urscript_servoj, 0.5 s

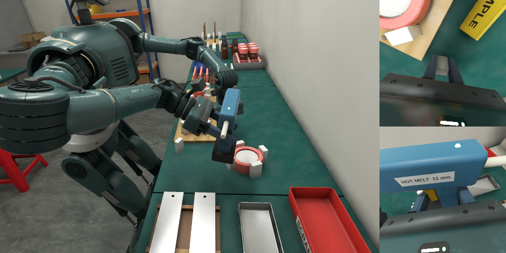R joints 108 65 -123 139 20 -74 -80, 476 -263 193, 86 -13 -49, -15 -99 0, 57. L joints 79 10 -94 78 -99 81 -2, 477 -12 34, 0 -1 -100, 95 32 0, 24. Torso joints 371. Base. Camera 438 -745 513, -12 84 -52, 99 9 -8
servoj([1.8892, 1.1408, -2.1424, 2.4232, 0.3424, -1.2979, -1.3994]) # right
rq_move(122) # right
servoj([1.3852, 0.1697, -1.6488, 1.3633, -1.7282, 1.4144, -0.0338]) # left
rq_move(199) # left
set_torso([0.371])
set_base([0.000, 0.000, 0.0000])

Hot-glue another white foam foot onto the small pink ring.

servoj([1.8908, 1.1424, -2.1411, 2.4259, 0.3438, -1.2990, -1.3999]) # right
rq_move(128) # right
servoj([1.5546, 0.1874, -1.5358, 1.4291, -1.5919, 1.5834, -0.0800]) # left
rq_move(202) # left
